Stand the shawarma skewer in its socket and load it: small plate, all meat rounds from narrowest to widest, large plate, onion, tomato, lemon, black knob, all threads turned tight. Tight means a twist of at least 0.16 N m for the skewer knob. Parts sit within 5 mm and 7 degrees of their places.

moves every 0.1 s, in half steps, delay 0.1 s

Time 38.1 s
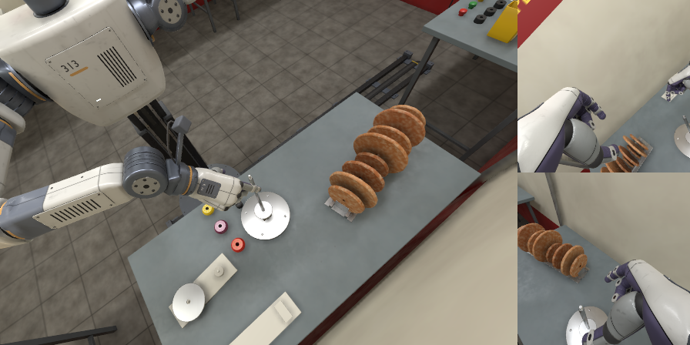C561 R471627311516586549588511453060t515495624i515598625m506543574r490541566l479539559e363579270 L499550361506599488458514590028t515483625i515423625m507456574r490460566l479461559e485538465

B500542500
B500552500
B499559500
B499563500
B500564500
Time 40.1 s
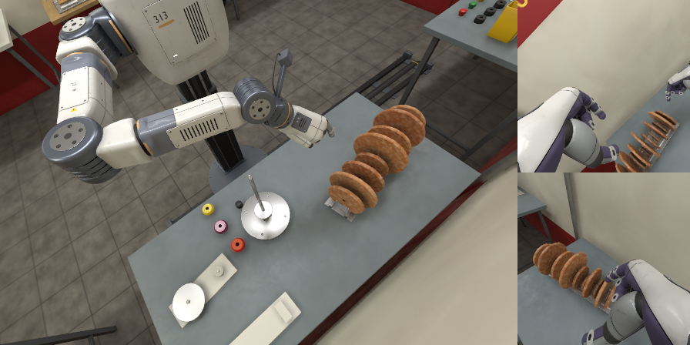C561 R518627346516586549588511453060t515495624i515598625m506543574r490541566l479539559e411579306 L547550397506599487458514590028t515483625i515423625m507456574r490460566l479461559e532538501

hold
Lt501502500i503503501m499502501r500500496l500500497
Lm499499504
Lt500502500i502503501
Li503505500m500499504r500501497l501501498
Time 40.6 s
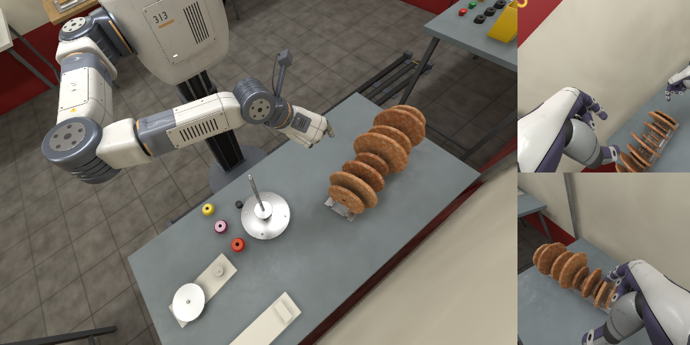C561 R518627346516586549588511453060t515495624i515598625m506543574r490541566l479539559e411579306 L547550397506599487458514590028t515485625i517426626m506456577r490460563l478461557e532538501

Li503505500l501501498
Li502506500m500501502r500501498
Li502505500m500501502r500501498
Li502506500m500501502
Li501506499m500501502
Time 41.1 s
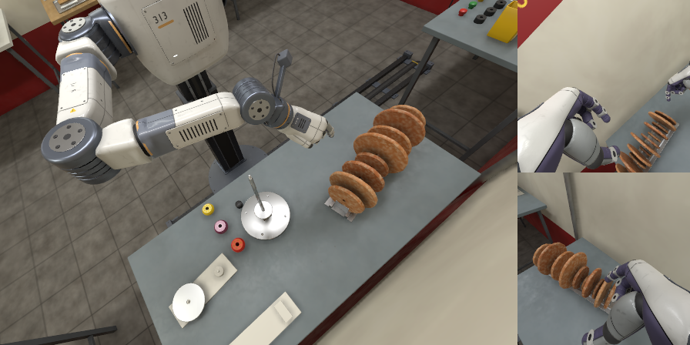C561 R518627346516586549588511453060t515495624i515598625m506543574r490541566l479539559e411579306 L547550397506599487458514590025t515485625i521434626m506457581r490462560l479462554e532538501

Li500507499m500501502
Li499507498m500501502
Li500506498m500500502
Li500506498m500500502
R491500496498500500500 L502508500497496505500i499510497m500501505
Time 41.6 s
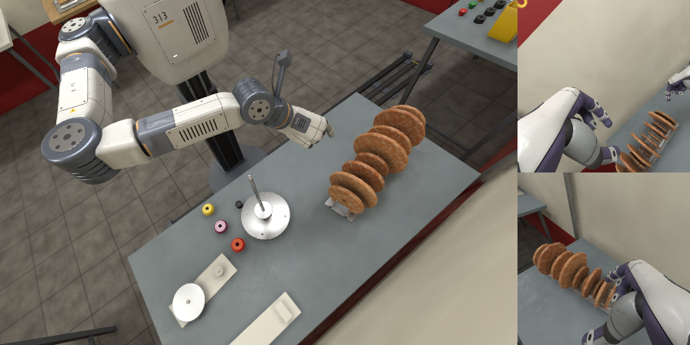C561 R518627346516586549588511453060t515495624i515598625m506543574r490541566l479539559e411579306 L546550397506599487458514590019t515485625i521444624m506458584r490462559l479462554e532538501

R474500486494500501500 L505524503491488512500i499508498m500501505
R454500474489500502500 L511556504487480522500m500501505
R437500467485500501500 L519592506488472528500m500501505
R425500460484500501500 L526620503489466532500m500501505
R421500457485500501500 L529628498494466531500m500500505
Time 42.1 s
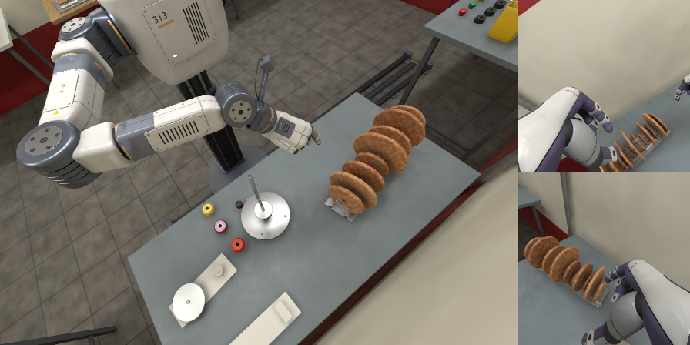C561 R507627340515590541587507452060t515495624i515598625m506543574r490541566l479539559e402577303 L549564397492597479442512581014t515485625i520453621m506459592r490462559l479462554e536550504

R418502454485500501500 L530628492498466528500m500500506
R416502454485500501500 L533630488503464527500m500500506e536650465
R414502454483502503500e411486498 L535630487505462526500m500500506e519614469
R418500454485500503500e414486501 L538628485508460522500m500499506e506560483
R417500456485500501500e413490506 L542624484512458519500m499499506e509542477
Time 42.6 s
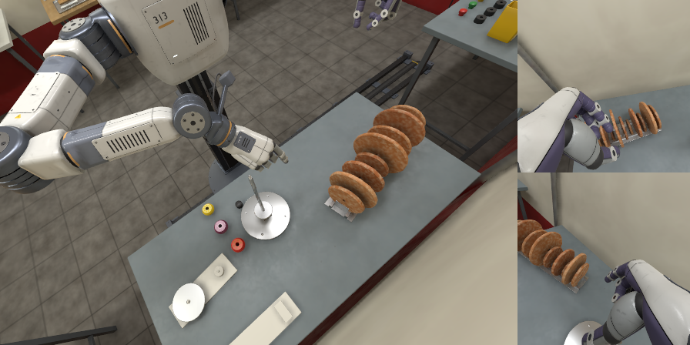C561 R486627328515595528587501450060t515495624i515598625m506543574r490541566l479539559e380575301 L557597394475593473419495558014t515485625i520453621m506459602r490462559l479462554e545585498

R415502458485500501500 L543622478514456519500m499499506
R419500457485500501500 L545616472515454515500m500498506
R420502453485500503500 L548618465520452514500m500498506
R418502454485500503500 L551616462522448513500m500497506
R416502454484500501500 L551610460522446511500m500497505
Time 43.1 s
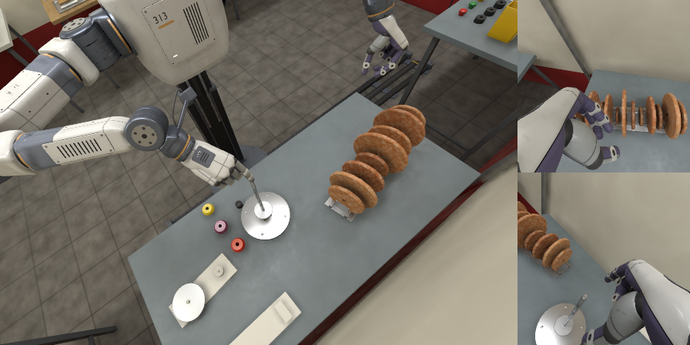C561 R464628317514598515587496451060t515495624i515598625m506543574r490541566l479539559e357574305 L568628387471592474405475519015t515485625i520453621m505457612r490462559l479462554e548602486

R415502456484502501500 L549602459523444507500m500497505
R415502456485502501500 L549594459524442503500m500497505
R419500457485500501500 L547586459525442499500m500498504
R421502457483500503500 L546580456525442497500
R432502463485500501500 L541572459523444497500
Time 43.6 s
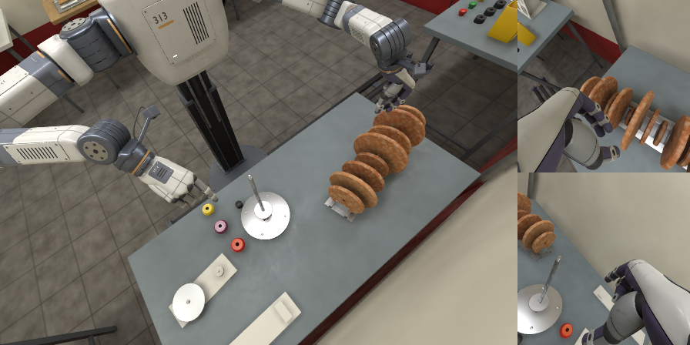C561 R442628305513599501586489451060t515495624i515598625m506543574r490541566l479539559e334576317 L581653376478596480410473466018t515485625i520453621m505452620r490462559l479462554e548618459

R447502471487500501500 L536566465522444494500
R465500481492500500500 L528558473520448492500
R484500490 L518546481516460493500
L510532492509472494500
L504516499
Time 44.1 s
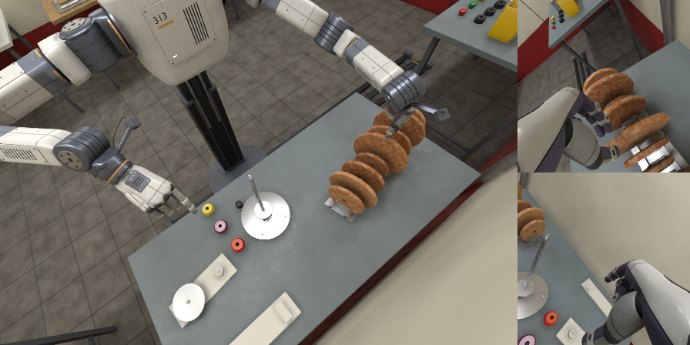C561 R432628299513599493586486452060t515495624i515598625m506543574r490541566l479539559e323577326 L588668369490599490432486428018t515485625i520453621m505452620r490462559l479462554e543622433

hold
L502500502
hold
L500502500
L496516501
